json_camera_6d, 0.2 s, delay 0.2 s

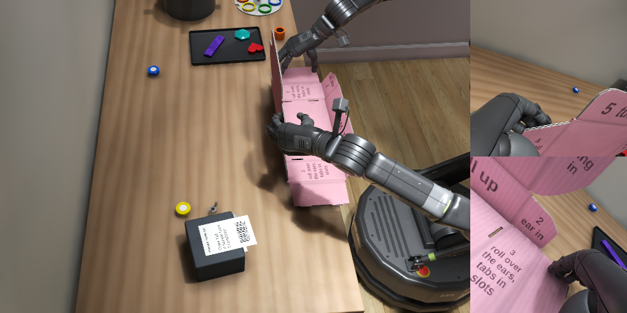R 188 -260 1517, -4 63 77, -99 11 -13, 96, tips 13 -9 123, 21 102 125, 5 103 126, -13 103 122, -28 101 104. L 129 -91 1169, -1 -45 89, 99 -11 -4, 32, tips 15 -23 125, 21 -71 126, 4 -71 125, -13 -71 122, -28 -72 110. Base. Camera 1836, 0 -63 -78
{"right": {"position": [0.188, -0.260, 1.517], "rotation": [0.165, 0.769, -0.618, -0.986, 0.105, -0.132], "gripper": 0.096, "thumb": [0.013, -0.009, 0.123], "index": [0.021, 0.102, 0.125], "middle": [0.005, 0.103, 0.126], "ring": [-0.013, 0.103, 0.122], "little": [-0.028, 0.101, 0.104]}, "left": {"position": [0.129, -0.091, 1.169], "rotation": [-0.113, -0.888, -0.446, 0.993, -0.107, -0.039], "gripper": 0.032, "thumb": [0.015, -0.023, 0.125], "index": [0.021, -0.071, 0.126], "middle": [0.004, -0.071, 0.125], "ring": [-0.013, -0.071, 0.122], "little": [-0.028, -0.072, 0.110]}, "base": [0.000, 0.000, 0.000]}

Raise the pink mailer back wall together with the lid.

{"right": {"position": [0.191, -0.250, 1.532], "rotation": [0.155, 0.769, -0.621, -0.988, 0.117, -0.101], "gripper": 0.092, "thumb": [0.020, -0.005, 0.124], "index": [0.021, 0.102, 0.125], "middle": [0.002, 0.104, 0.127], "ring": [-0.012, 0.103, 0.122], "little": [-0.028, 0.101, 0.104]}, "left": {"position": [0.184, -0.089, 1.180], "rotation": [0.172, -0.889, -0.425, 0.975, 0.092, 0.202], "gripper": 0.032, "thumb": [0.015, -0.023, 0.125], "index": [0.021, -0.070, 0.125], "middle": [0.005, -0.071, 0.125], "ring": [-0.013, -0.071, 0.121], "little": [-0.028, -0.072, 0.110]}, "base": [0.000, 0.000, 0.000]}
